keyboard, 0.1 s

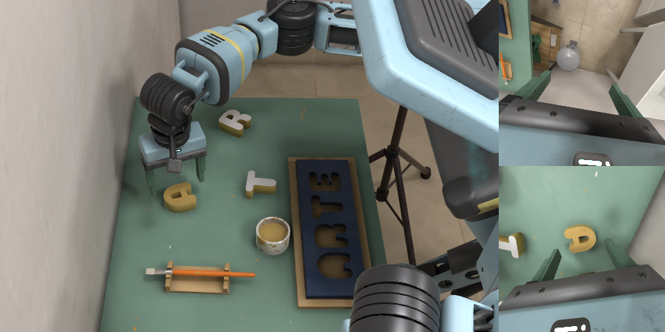R -120 962 850, 1 100 1, -93 1 -36, 83. L 124 686 275, 0 100 0, 2 0 -100, 110. Base. Camera 1016, 1 73 68, 100 -2 0

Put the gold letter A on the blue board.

R> f2 s1
